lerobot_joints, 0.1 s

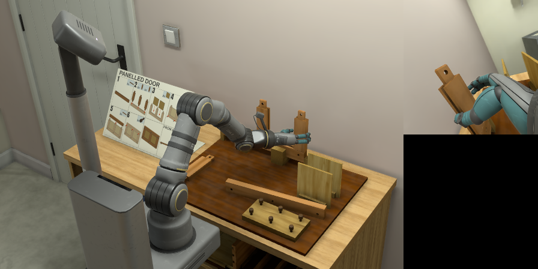R joints -6 35 -7 107 55 -48 52, 635 -115 159, 96 -3 -28, -3 -100 0, 54, tips 12 6 104, 20 73 105, 5 73 106. Torso joints 574. Base. Camera -887 -927 1269, 65 53 -54, 60 -80 -6
{"j1.pos": -5.8, "j2.pos": 34.6, "j3.pos": -7.4, "j4.pos": 107.5, "j5.pos": 54.5, "j6.pos": -47.6, "j7.pos": 52.1, "grip.pos": 67, "thumb_x.pos": 12.4, "thumb_y.pos": 6.1, "thumb_z.pos": 104.5, "index_x.pos": 20.4, "index_y.pos": 72.8, "index_z.pos": 105.2, "middle_x.pos": 5.4, "middle_y.pos": 72.9, "middle_z.pos": 105.6, "t1.pos": 573.8, "forward.pos": 0.0, "left.pos": 0.0, "turn_left.pos": 0.0}

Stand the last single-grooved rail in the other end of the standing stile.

{"j1.pos": -7.8, "j2.pos": 27.7, "j3.pos": -6.7, "j4.pos": 116.3, "j5.pos": 57.6, "j6.pos": -48.2, "j7.pos": 49.4, "grip.pos": 68, "thumb_x.pos": 12.2, "thumb_y.pos": 6.3, "thumb_z.pos": 104.5, "index_x.pos": 20.3, "index_y.pos": 73.2, "index_z.pos": 105.2, "middle_x.pos": 5.3, "middle_y.pos": 73.3, "middle_z.pos": 105.7, "t1.pos": 573.8, "forward.pos": 0.0, "left.pos": -0.1, "turn_left.pos": 0.0}
